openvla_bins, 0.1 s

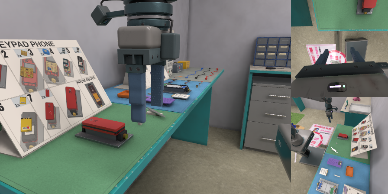R 5 15 326, 1 96 27, 38 -25 89, 72. Camera 255, -1 -96 -27

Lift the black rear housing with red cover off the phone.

121 127 140 128 128 128 167
